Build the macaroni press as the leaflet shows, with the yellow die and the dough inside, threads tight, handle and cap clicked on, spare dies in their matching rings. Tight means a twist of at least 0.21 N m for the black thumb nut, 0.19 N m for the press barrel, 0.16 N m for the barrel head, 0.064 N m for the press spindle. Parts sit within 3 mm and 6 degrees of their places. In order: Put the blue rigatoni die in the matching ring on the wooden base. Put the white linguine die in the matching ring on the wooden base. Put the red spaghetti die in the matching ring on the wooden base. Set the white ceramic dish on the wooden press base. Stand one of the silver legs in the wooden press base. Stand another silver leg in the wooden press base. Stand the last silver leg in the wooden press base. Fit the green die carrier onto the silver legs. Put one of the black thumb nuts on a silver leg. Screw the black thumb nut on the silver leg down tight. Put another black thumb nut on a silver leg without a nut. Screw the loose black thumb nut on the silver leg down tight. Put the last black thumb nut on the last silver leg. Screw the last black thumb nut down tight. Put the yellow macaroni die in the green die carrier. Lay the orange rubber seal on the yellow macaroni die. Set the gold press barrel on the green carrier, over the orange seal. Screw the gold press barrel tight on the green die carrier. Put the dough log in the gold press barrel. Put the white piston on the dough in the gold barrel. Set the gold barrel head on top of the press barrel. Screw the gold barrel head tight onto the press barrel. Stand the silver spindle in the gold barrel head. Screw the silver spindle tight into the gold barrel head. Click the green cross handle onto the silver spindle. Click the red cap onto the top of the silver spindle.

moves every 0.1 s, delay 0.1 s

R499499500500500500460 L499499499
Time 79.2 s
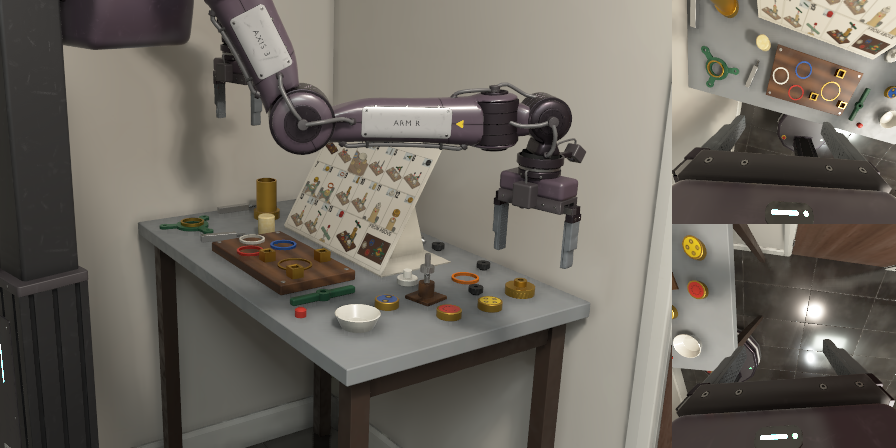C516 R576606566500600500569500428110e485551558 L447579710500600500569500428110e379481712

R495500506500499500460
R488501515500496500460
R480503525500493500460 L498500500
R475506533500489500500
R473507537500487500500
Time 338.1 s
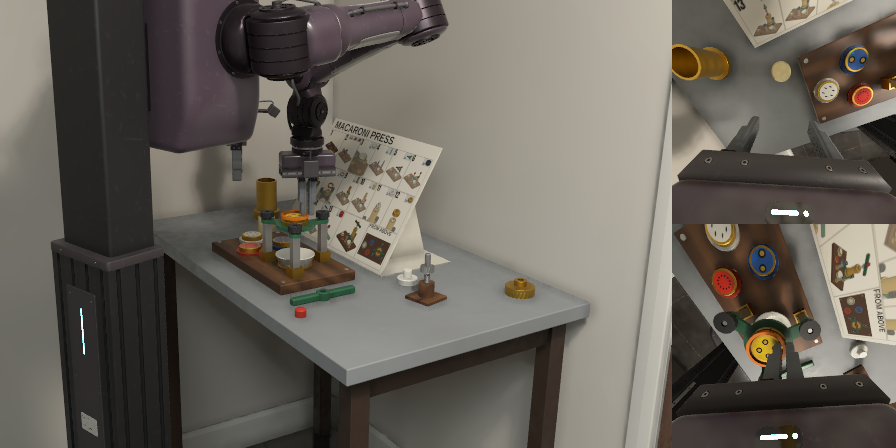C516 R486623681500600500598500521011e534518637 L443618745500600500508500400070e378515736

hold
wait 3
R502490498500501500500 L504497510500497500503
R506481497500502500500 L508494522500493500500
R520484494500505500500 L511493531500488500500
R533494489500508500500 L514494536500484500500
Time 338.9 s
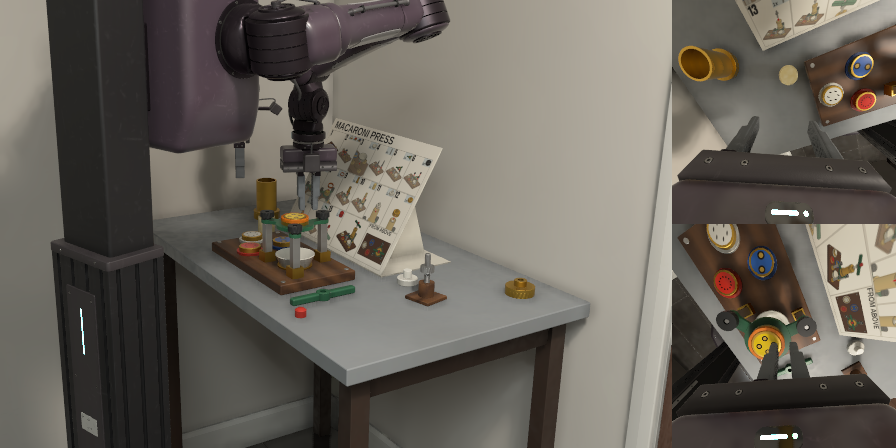C516 R487618680500600500598500520016e535516635 L445617750500600499513499401070e380515736

R540504487500511501500 L515494538501481500500
R541511486500513501500e514504475 L514495538501480500500
R539515486500514500500 L513498537500480500500
R538516488500514499500 L513501538500480500500
R538518488500514499500 L513506538501481500500
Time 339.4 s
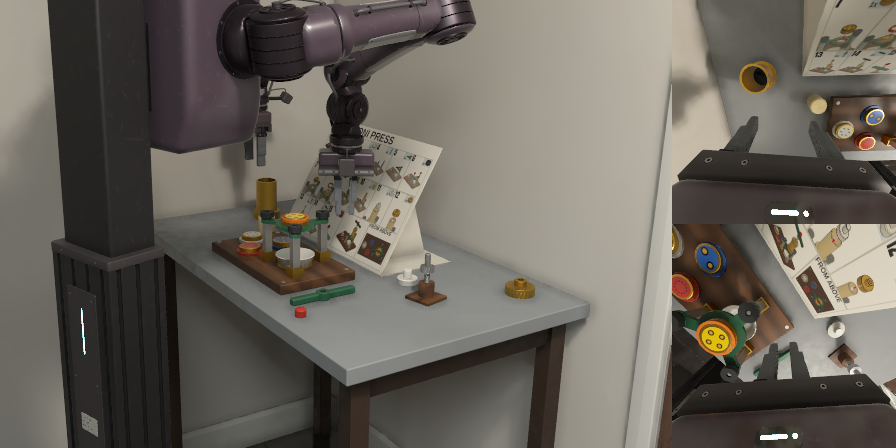C516 R507621675499600500600501499016e544516621 L452615771500600499546499411073e392517737

R538519487500514500500 L513511536501482500500
R538520487500513500500 L509517524501487500500
R538520488500511500500e505509486 L504519512501492500500
R530517490500508500500 L500515505
R522512492501505499500 L499509501
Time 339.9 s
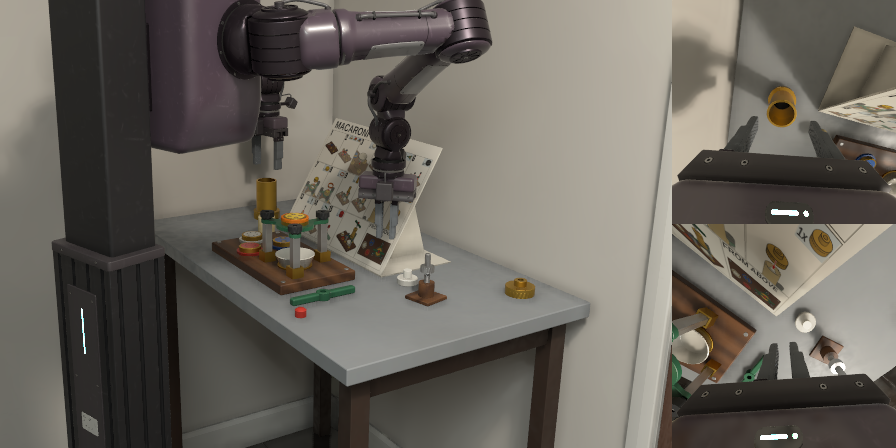C516 R528632669499600499597501474016e549522610 L458623787500600499569500428073e410527735

R511506495e501507496
Re500505500 L498500498
hold
R499499500500500500500
hold
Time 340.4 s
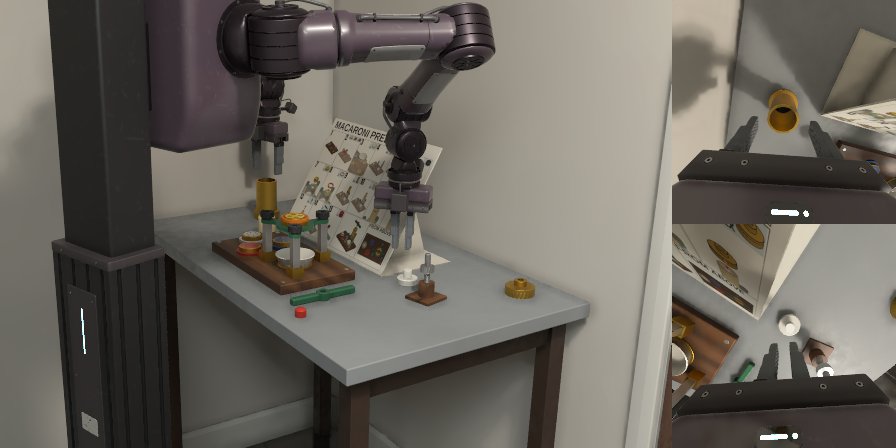C516 R535636667500600500595500470016e550525606 L458625788500600500569500428073e411528735

hold
R499499500
hold
R499499500
hold
hold
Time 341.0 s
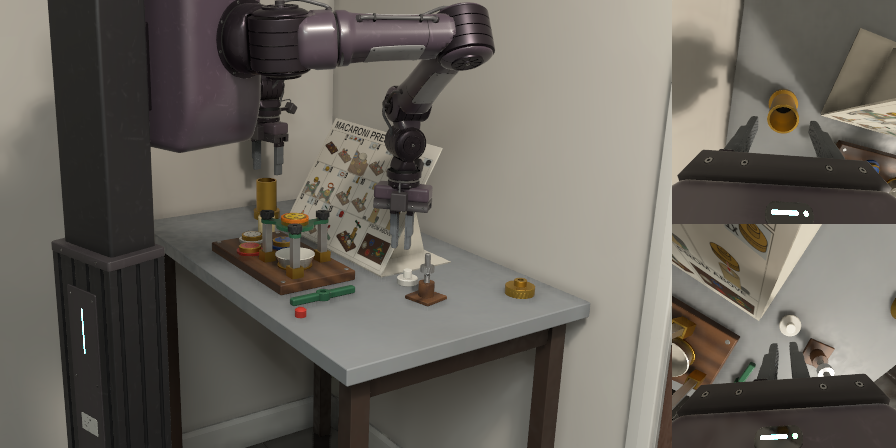C516 R534636667500600500595500470016e550525607 L458625788500600500569500428073e411528735

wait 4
L497509497
L496519497500499500500
L497525497
L498525498
L499524498
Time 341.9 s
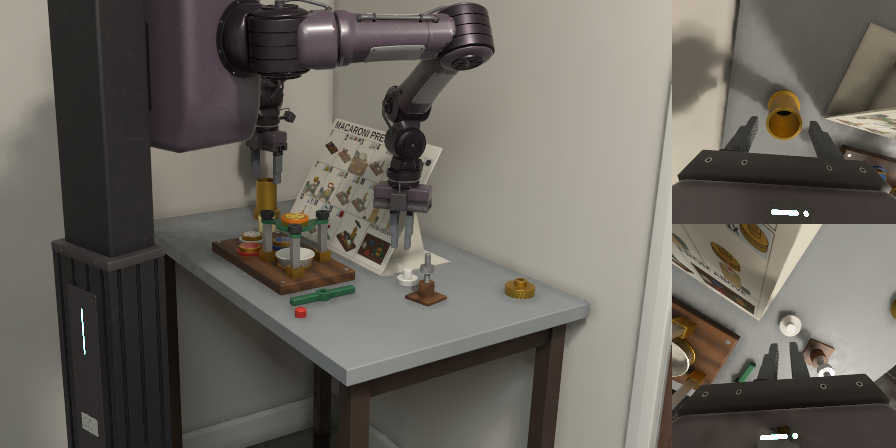C516 R534636667500600500595500470016e550525607 L457633788500600500570500428073e412533735

L499521498
L499514497e509511495
L498508498
R499499499
L499500498
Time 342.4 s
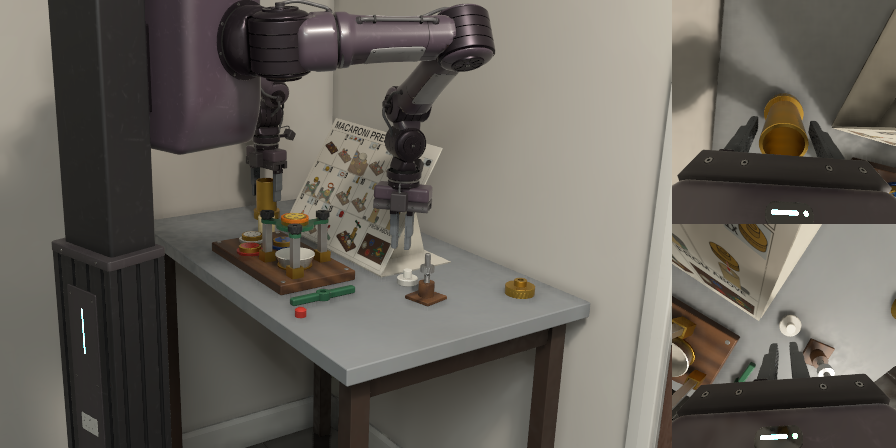C516 R534636667500600500595500470016e550525607 L457643788500600500570500428073e416539733

hold
L499499497501500500460
L498498498501500500460
L498498498500500500460
L498499498500500500460
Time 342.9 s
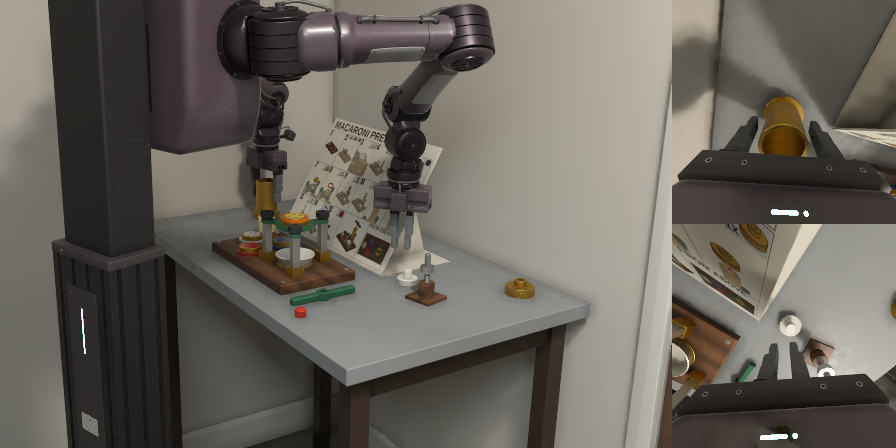C516 R534636667500600500595500470016e550525607 L457643788500600500570501428067e416539733

L499499498500500500460
L498499498500500500490
L498499498500500500490
L499499498500500500490
hold
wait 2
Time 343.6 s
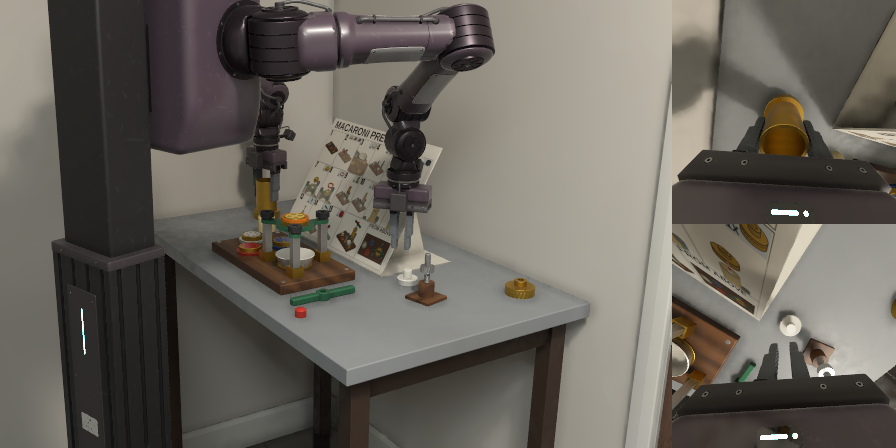C516 R534636667500600500595500470016e550525607 L457643788500600500570500428053e416540733

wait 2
L499486497
L499473494500501500500
L501460485500504499500
L503455473500506500500
L506456465500508500500e480468505
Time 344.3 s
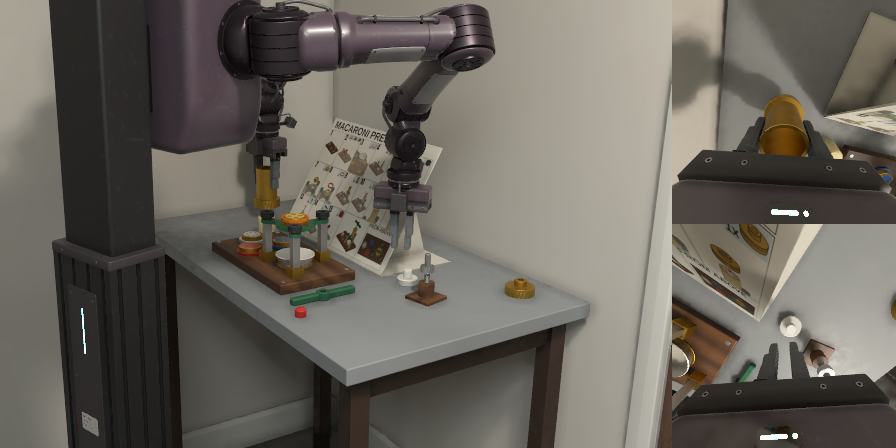C516 R534636668500600500595500470016e550525607 L458632784500600500567500426053e409532736

L508462460500509500500
L508467458500510500500
L509471457499510500500
L508473456499511500500
L508474455500512500500
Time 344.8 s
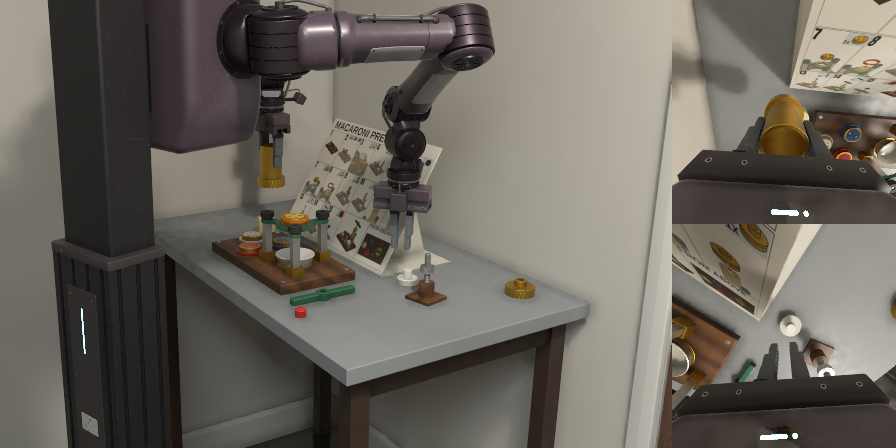C516 R534636667500600500595500470016e550525607 L462614762500600500552500415053e397518737

L509476454500512500500
L509478454499512500500e506487497
L510479454499512500500e511480495
L510481453500512500500e513480494
L509482453500513500500e514486495
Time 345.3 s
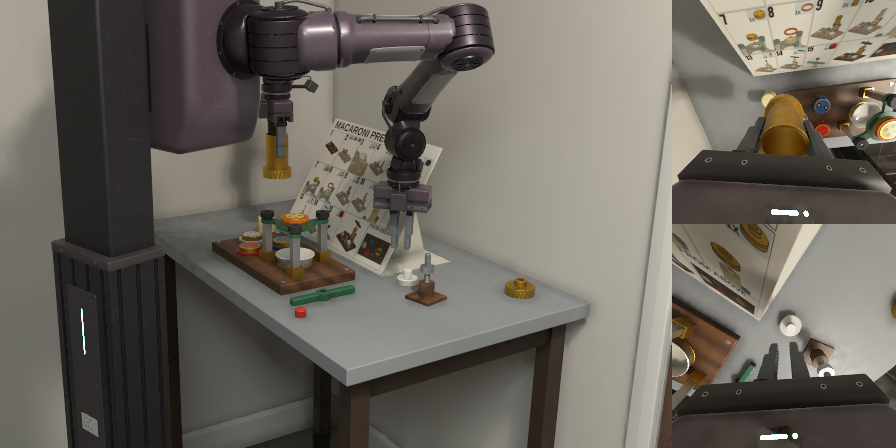C516 R534636667500600500595500470016e550525607 L467603738500600500532500405053e396510736

L508484452500513500500e515489495
L509484452499512500500e520482491
L509486452499512500500e522482490
L509488452500511500500e523489491
L509491450500511500500e526494491
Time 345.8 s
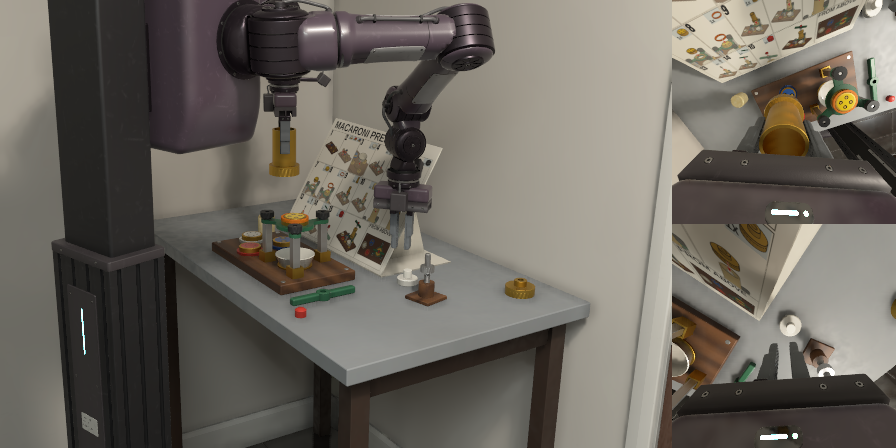C516 R534636667500600500595500470016e550525607 L473596712500600500509500400053e405501732

L509494450500510500500e529495489
L509498450500509500500e531498488
L509506452499508500500e533503488
L508513456499508500500e534508487
L505519469500506500500e527511491
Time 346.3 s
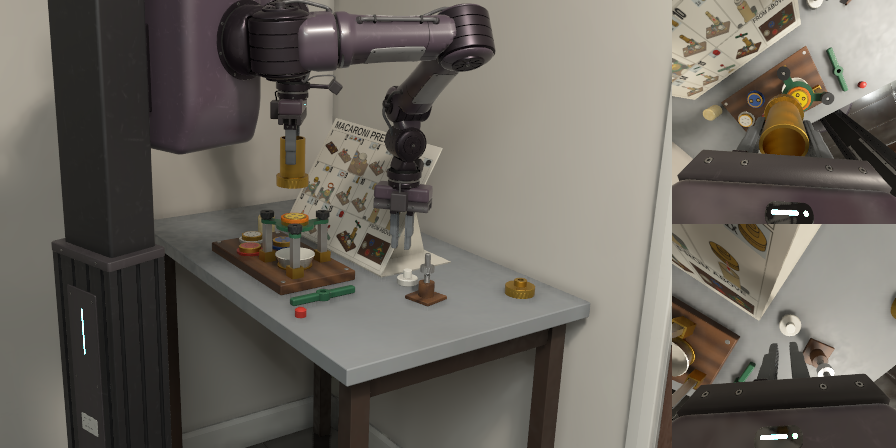C516 R534636667500600500595500470016e550525607 L478597686499600500491500400053e421500726

L502521484500503499500e517513495
L499516495e507510499
L497508499e503505499
L498502501
hold
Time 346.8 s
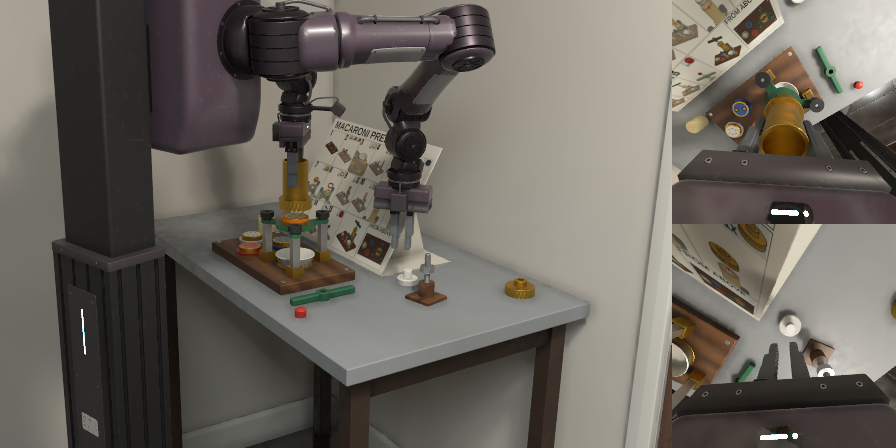C516 R534636667500600500595500470016e550525607 L479606679500600500487500401053e429505723

hold
hold
hold
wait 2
L498498501
hold
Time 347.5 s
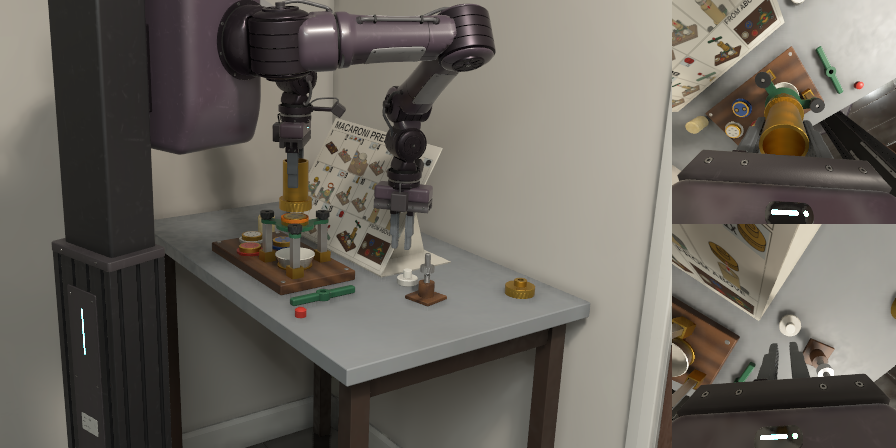C516 R534636667500600500595500470016e550525607 L480606679500600500487500401053e429505723

hold
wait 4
L498499497504501500500
L497501494509501499500
L497502492511500498500
L497503492510499498500
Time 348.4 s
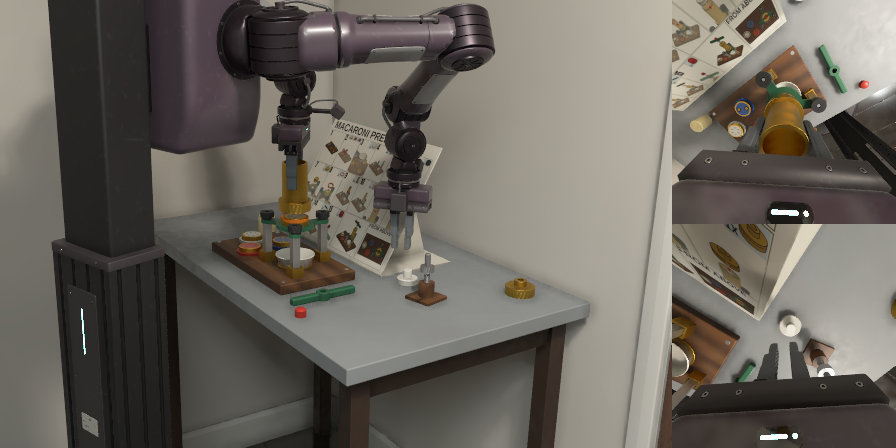C516 R534636667500600500595500470016e550525607 L479607679500600506486506401053e433504721

L497504496506500499500
L498504499502500500500
L498503501
L498503500
hold
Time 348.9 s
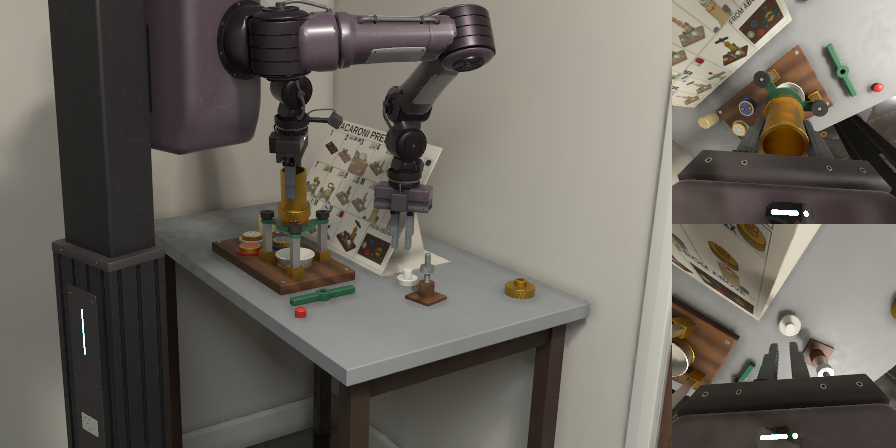C516 R534636667500600500595500470016e550525607 L479610677502599516487516402053e439505716

L499498500
L499498501
L499498503
L499498504498500500500
L499498504497500501500
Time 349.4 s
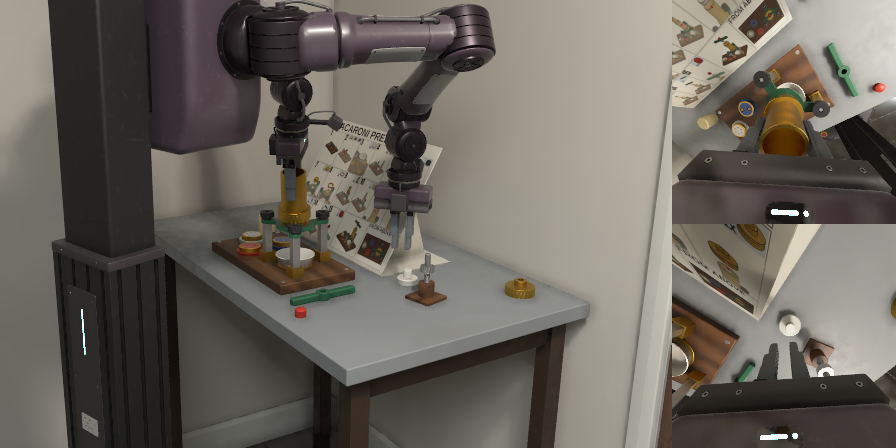C516 R534636667500600500595500470016e550525607 L479611677502599516487516402053e439506717

L499499503494500501500
L499499503493500500500
L499499504492500500500
L499500503493500501500
L499500501496500501500
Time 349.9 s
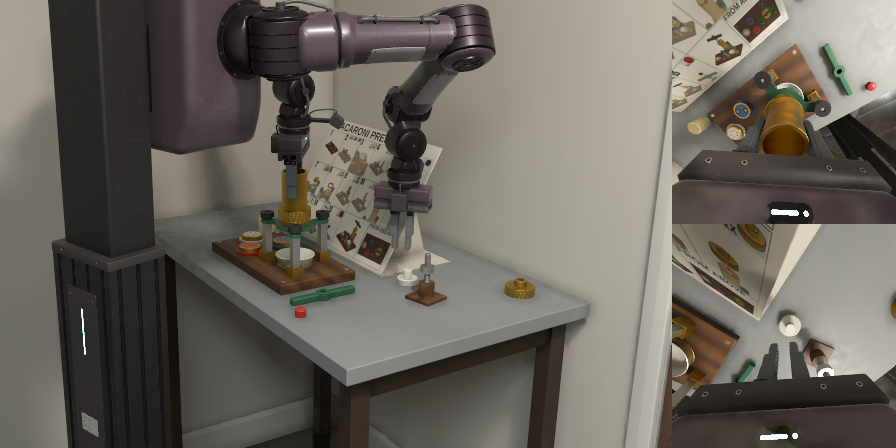C516 R534636667500600500595500470016e550525607 L479611679500600504486504401053e432508722

hold
L499498498
L499499498500500500500
L498500499
L498500500
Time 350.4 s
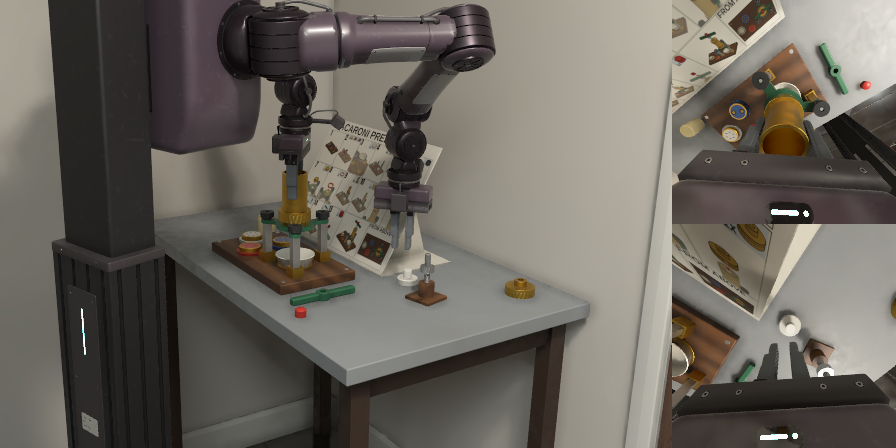C516 R534636667500600500595500470016e550525607 L479612679499600501486501401053e431509723

L498502499
hold
hold
hold
L498501499500522500500e502494497
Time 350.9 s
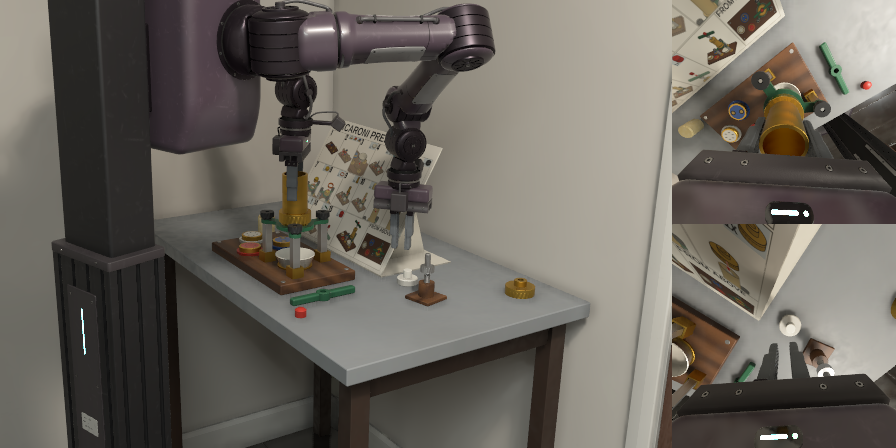C516 R534636667500600500595500470016e550525607 L479613680499600500486500401052e432509724

L498501499500544500500
L498500499500552500500e503487493
L498500499499552500500
L498500499499552500500e503487492
L498500499499552500500
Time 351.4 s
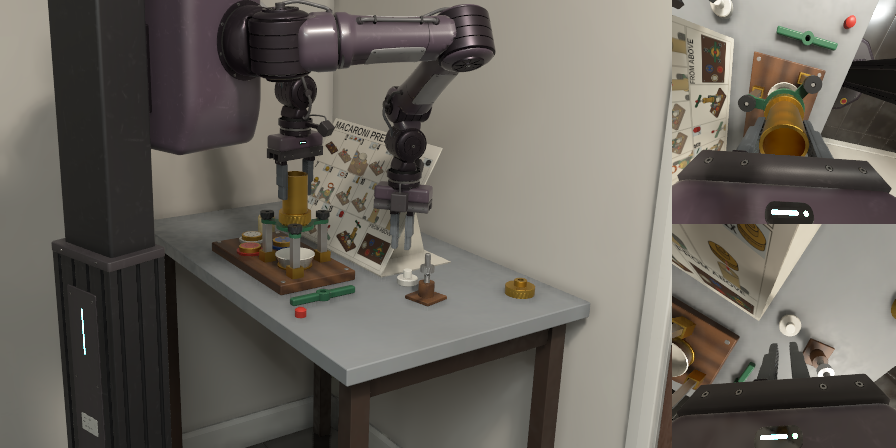C516 R534636667500600500595500470016e550525607 L479613680499600501418500442052e433504721

L498500499499552500500e504487490
L498500499499552500500
L498500499499552501500
L498500499499552501500e505488489
L498500499499552501500
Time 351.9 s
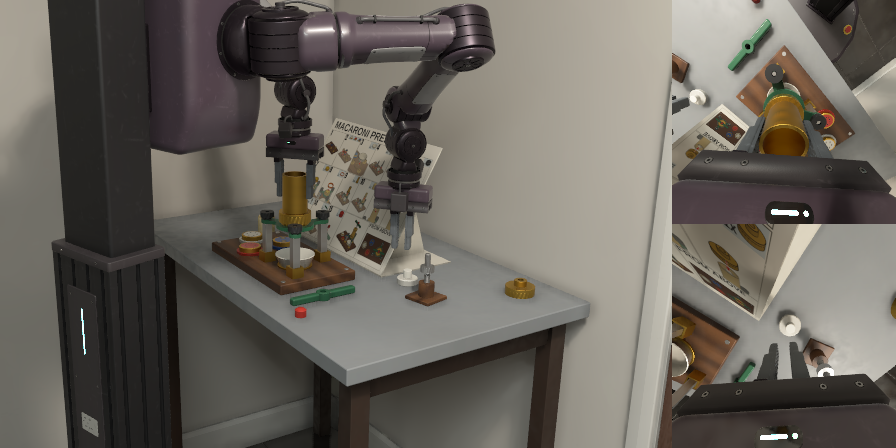C516 R534636667500600500595500470016e550525607 L479613680500600501407500536052e434496716

L498500499500552501500e505488486
L498500499500552501500
L498500499500552501500e506488485
L498500499500552501500
L498500499500552501500e507489483
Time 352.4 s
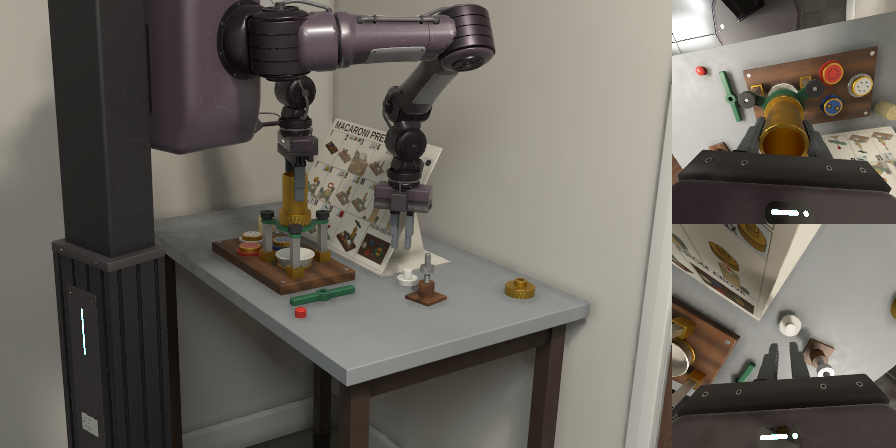C516 R534636667500600500595500470016e550525607 L479613680500600500479500598052e436488709

L498500499500552501500e505494489
L498500499500552501500e503498494
L498499499500552500500e502501497
L498499499500552500500e502501497
L498499499500552500500e501503501
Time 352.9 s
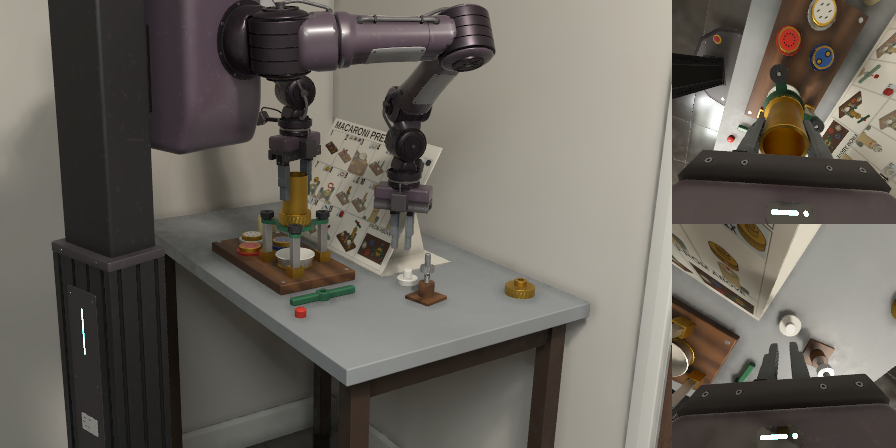C516 R534636667500600500595500470016e550525607 L479613679500600500570500571052e437484704

L498499499500553500500e502503500
L498499499500552500500e502503500
L498501499500548500511
L498501499500530500500
L498501499500511500500
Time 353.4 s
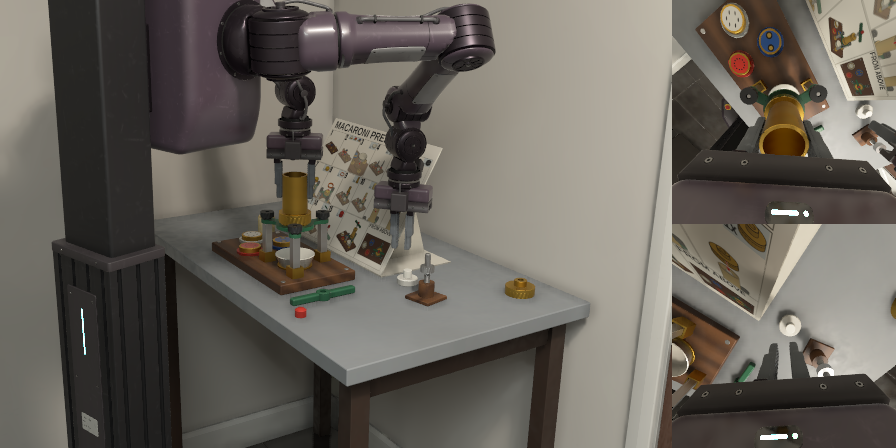C516 R534636667500600500595500470016e550525607 L479613679500600500599500486052e438484703

hold
L500499501500496500500
L499499501500477500500
L499499500501457500500
L499499500501449500500
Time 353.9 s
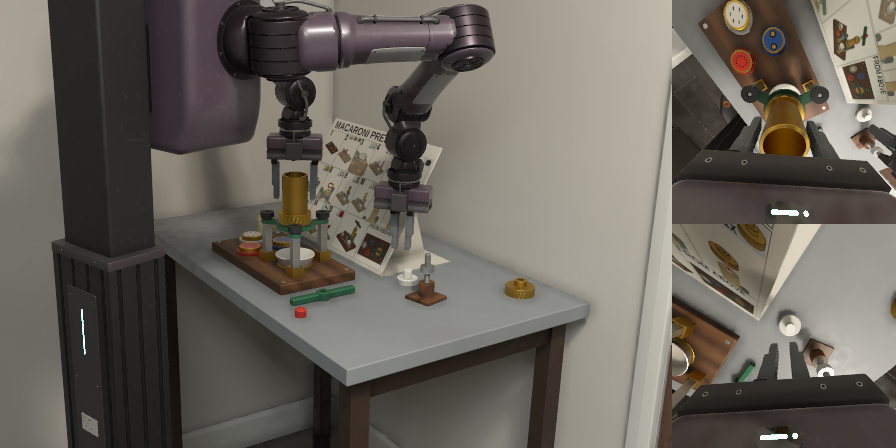C516 R534636667500600500595500470016e550525607 L479613679499600500600501506063e438485704

L499499500500448500500
L499500500500447499500
L499500500500447499500e497513513
L499499500500447500500
L499499500500447500500
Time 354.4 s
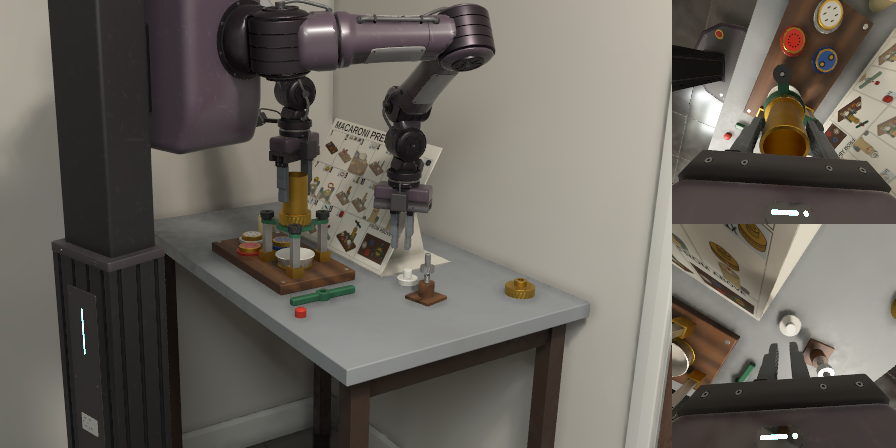C516 R534636667500600500595500470016e550525607 L479613679500600500550500587063e435492712

L498500500500447500500
L498500500501448500500
L498499500501448500500e498513508
L499499499500447500500
L499499499500447500500
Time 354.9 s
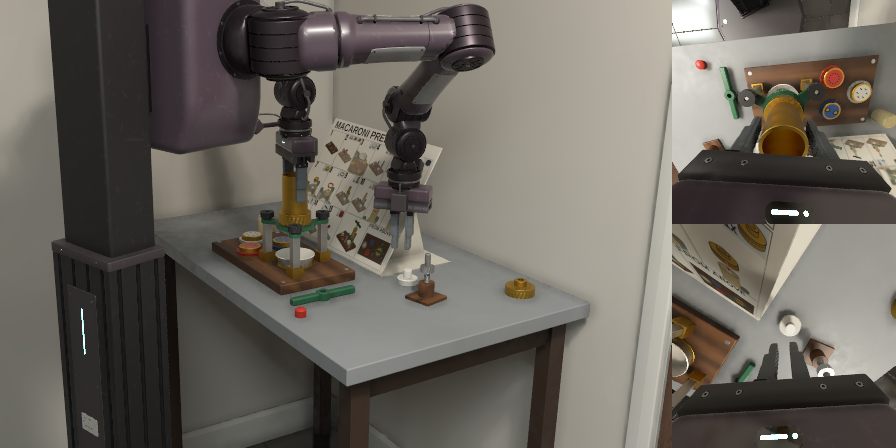C516 R534636667500600500595500470016e550525607 L479613680500600500454500589063e433500719

L498499500500447500500e498513507
L498500501500447500500
L499500500500447500500
L499500499500447500500
L499499499500448500500e498513505
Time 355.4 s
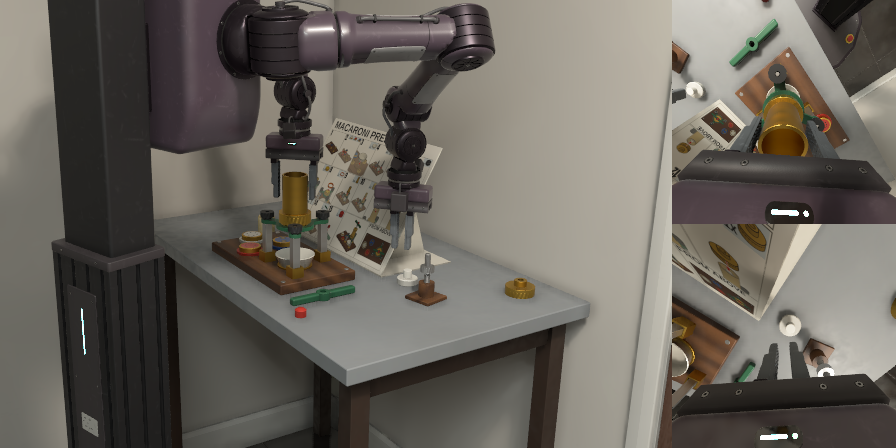C516 R534636667500600500595500470016e550525607 L479613679500600500400500508063e431508723

L498499499500448500500
L498499500501447500500
L499500500500447500500e499512503
L499500500500448500500e500501500
L499499500500447500500e501497498
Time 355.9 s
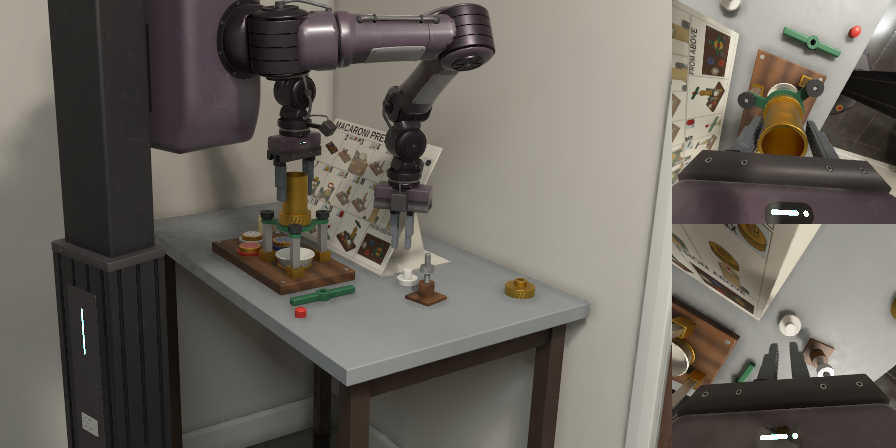C516 R534636667500600500595500470016e550525607 L479613679500600500440500420063e430515726

L499499499500451500500
L498499499500470500500
L498500500500489500500
hold
L499499500500500500460
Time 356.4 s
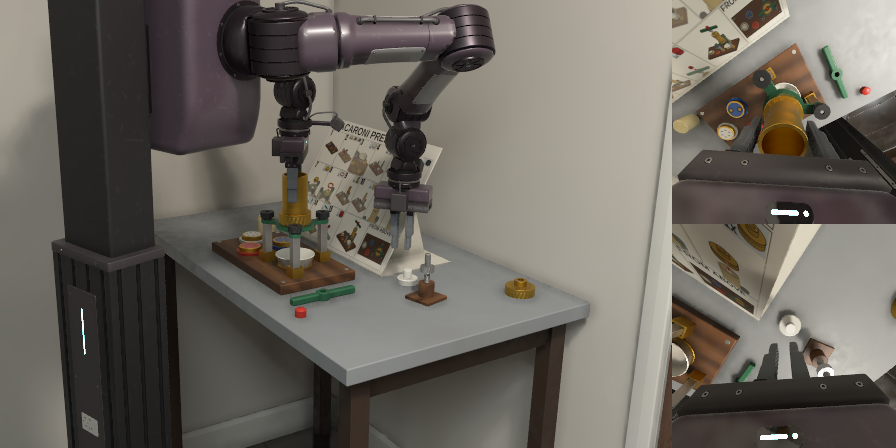C516 R534636667500600500595500470016e550525607 L479613679500600500493500400063e430516726

L499499500500501500460
L499499500500501500460
hold
L498500499500500500460
L498500499500500500490
L498500499500500500490
L498500499500500500490
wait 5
L498500499500522500500
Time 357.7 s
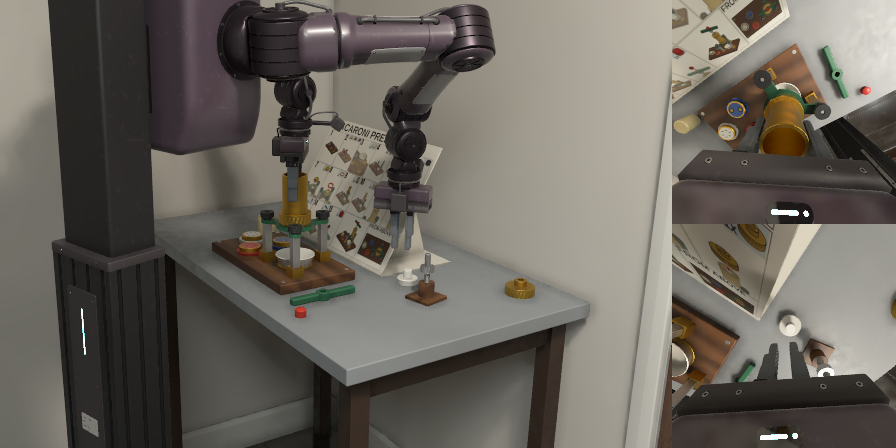C516 R534636667500600500595500470016e550525607 L479613680500600500492500400053e430516726

L498500499500545500500e502489497
L498500499500553500500
L498500499500553500500
L498500499500553500500e503486494
L498500499500553500500
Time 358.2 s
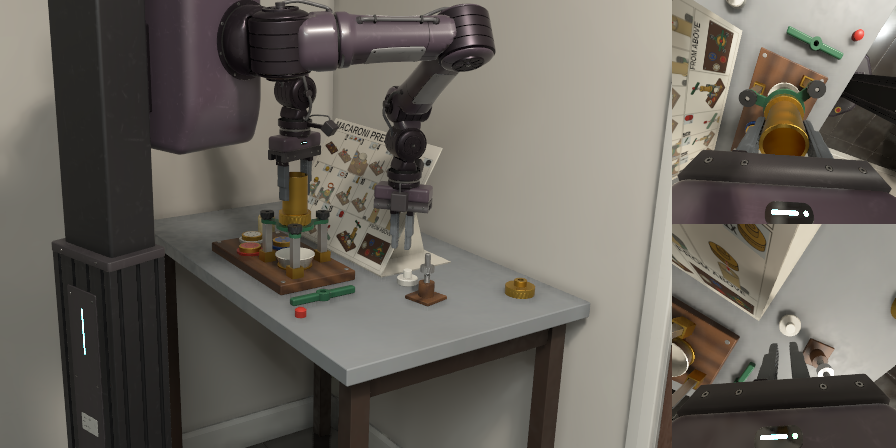C516 R534636667500600500595500470016e550525607 L479613680500600500428500431053e431511724

L498500499500553500500
L498500499499553500500e503486493
L498500498500553500500
L498500498500553500500
L498500499500553500500
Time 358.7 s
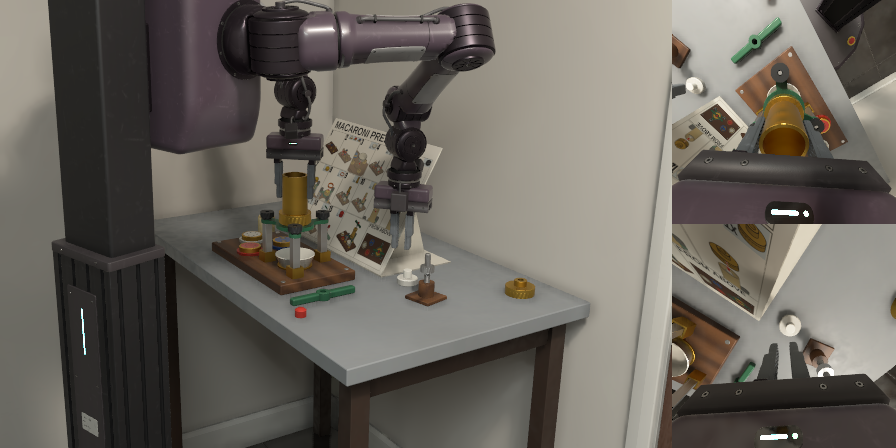C516 R534636667500600500595500470016e550525607 L479613680500600500403500524053e433503720

L497499499500553500500e504486489
L497499499500552500500
L497499499500552500500
L497499499500553500500e505487488
L497499499500553500500
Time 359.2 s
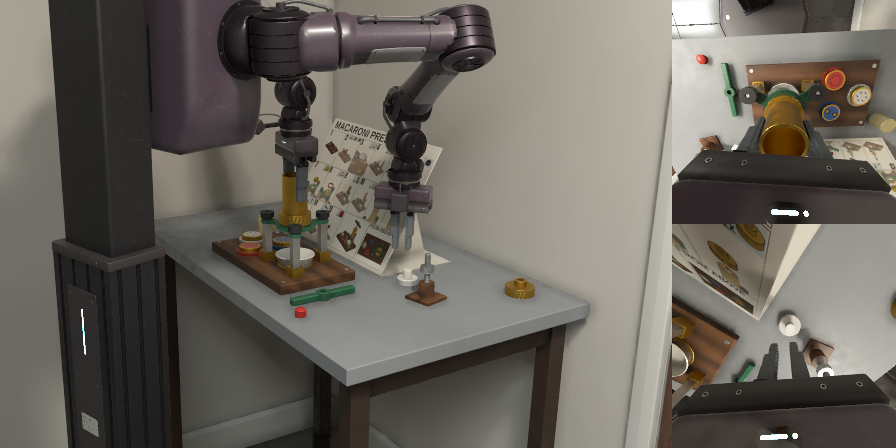C516 R534636667500600500595500470016e550525607 L480613680500600500467500594053e434496715

L497499499500553500500
L497499499500553500500e505487485
L497499499500553500500
L497499499500553500500
L497499500500552500500
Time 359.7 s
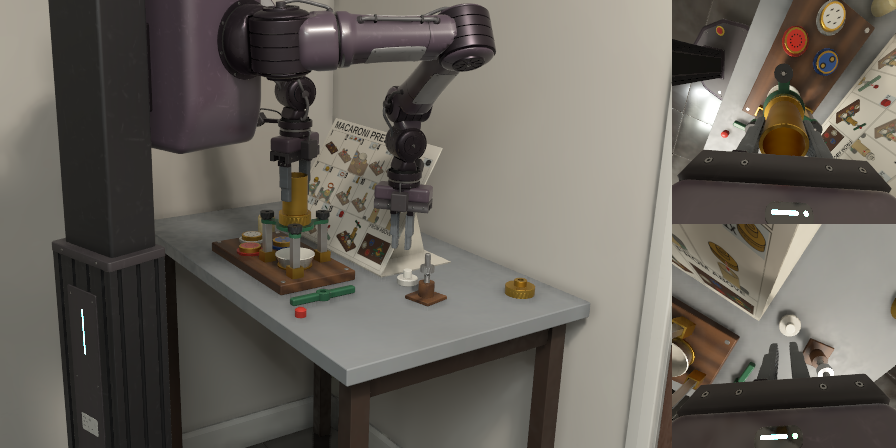C516 R534636667500600500595500470016e550525607 L479613679500600500563500578053e437488708

L497499500500552500500e503495491
L498499500500553500500e502498495
L498499500500549500510e501502500
L498499500500530500500
L498499500500511500500
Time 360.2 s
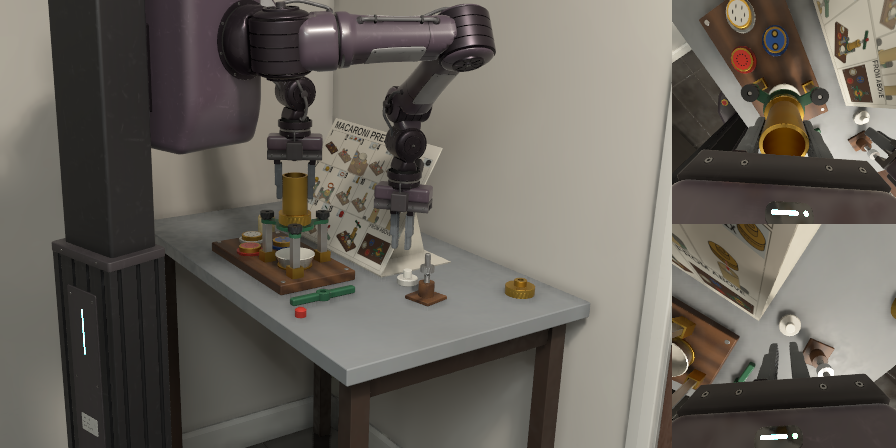C516 R534636667500600500595500470016e550525607 L479613679500600500600500492053e438485704

hold
L499499499500496500500
L499500499500477500500
L499500500500458500500
L499500501500449500500
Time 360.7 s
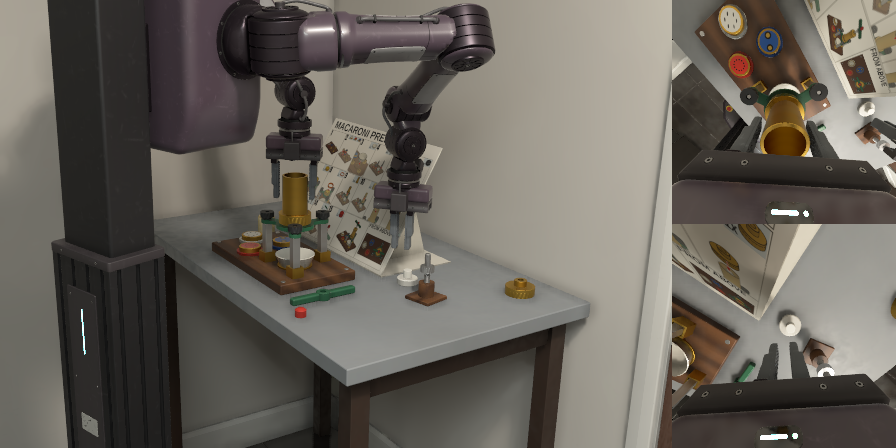C516 R534636667500600500595500470016e550525607 L479613679500600500600500497063e437486705

L499499500500447500500
L499499500500447500500
L499500500501447500500
L498500499501447500500e498514511
L498499499500447500500
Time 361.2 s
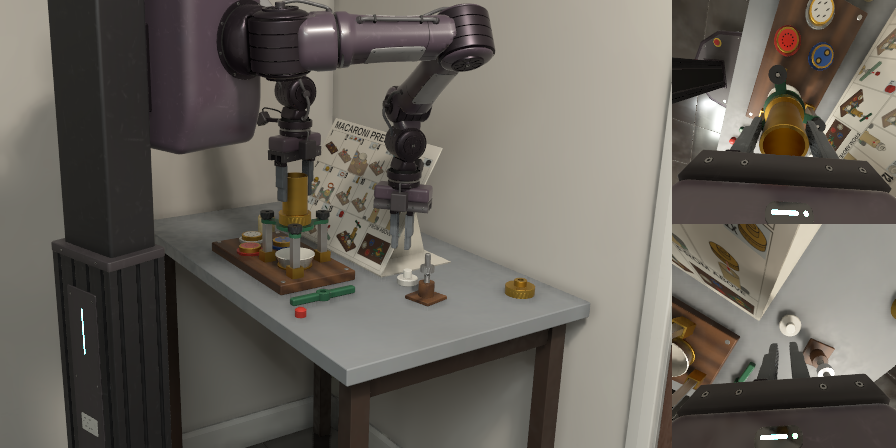C516 R534636667500600500595500470016e550525607 L479613680499600500558500582063e435494714

L499499500500448500500
L499500501501448500500e498514509
L498500500501447500500
L499499499500447500500
L499499500500448500500e497513508
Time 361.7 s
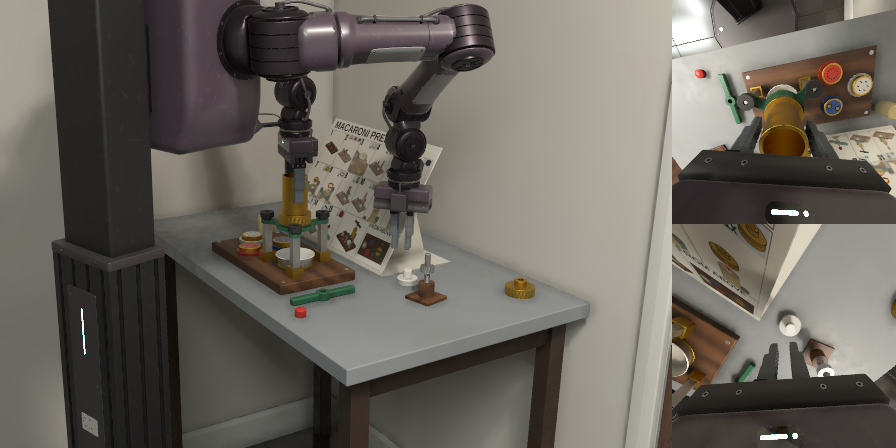C516 R534636667500600500595500470016e550525607 L479613679499600500462500593063e433501719

L498500500501447500500
L499500500501447500500
L499500499500447500500e497514507
L499499500500448499500
L498499500500448500500
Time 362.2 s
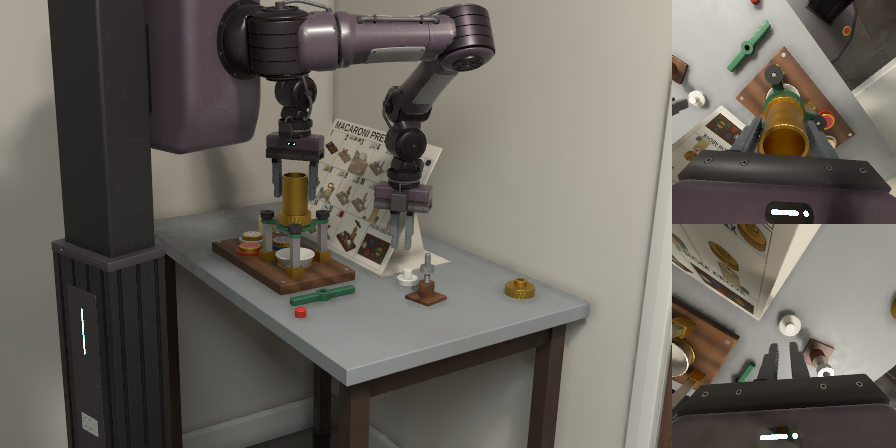C516 R534636667500600500595500470016e550525607 L479613679499600500402499518063e432509723

L498500500500447500500e498512504
L499500500500447500500
L499499499500447500500e500505501
L498499499500447500500e501500499
L498500499500448500500
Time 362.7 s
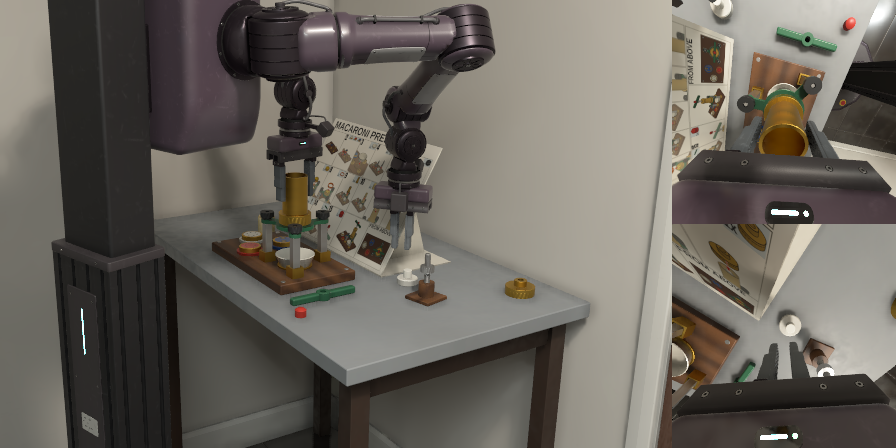C516 R534636667500600500595500470016e550525607 L479613679500600500432500427063e430515726

L498500500500451500500e501500499
L499499500500469500500e502492497
L499499500
L498500500500499500500
L499499500500500500460
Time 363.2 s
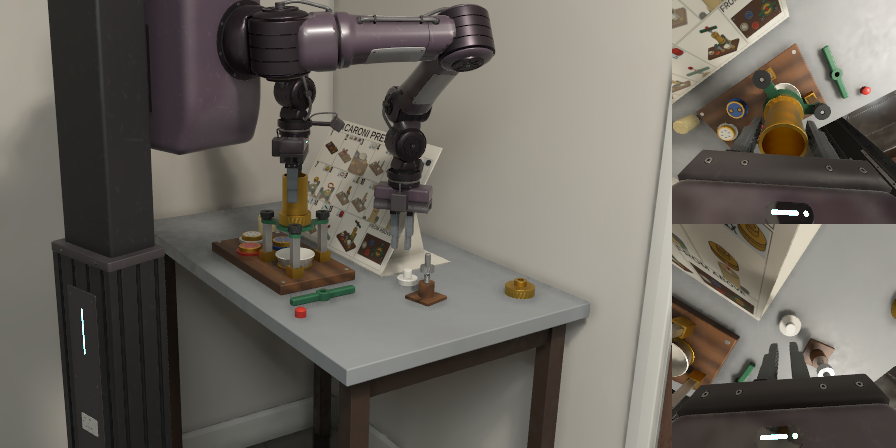C516 R534636667500600500595500470016e550525607 L479613679500600500492500400063e430514725

L499499500500500500460
L499499500500500500460
hold
hold
L498500499500500500460
L498500499500500500490
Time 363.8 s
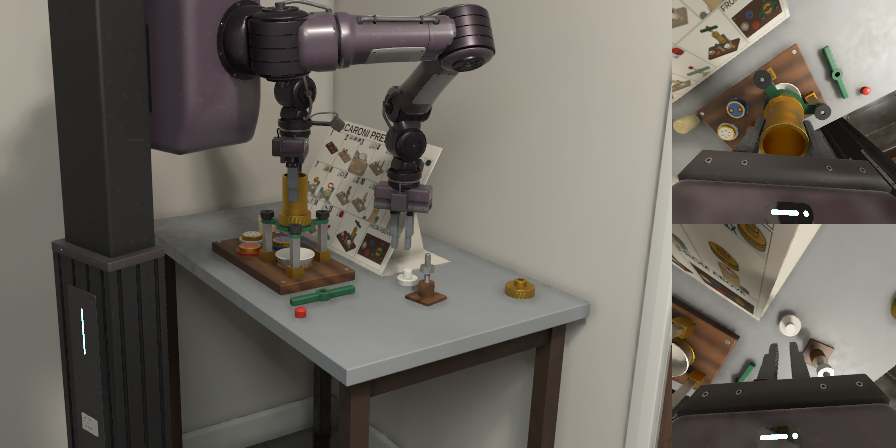C516 R534636667500600500595500470016e550525607 L479613680500600500493500400053e431514725

L498500499500500500490
L498500499500500500490
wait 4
L499500499500523500500
L499500499500545500500e502490497
L498500499500552500500
L498500499500552500500e503486494
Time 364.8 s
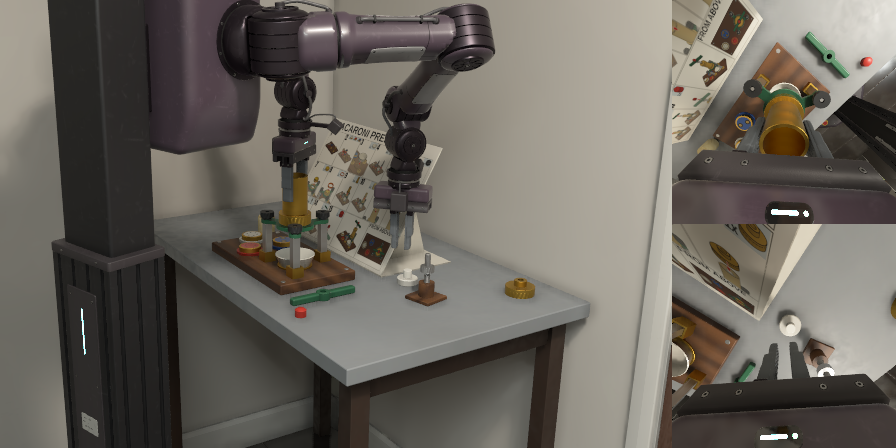C516 R534636667500600500595500470016e550525607 L479613680500600500451500413053e431511724

L498500499500553500500
L498500499500553500500
L498500499500553500500e503486493
L498500498499552500500
L498500498500553500500
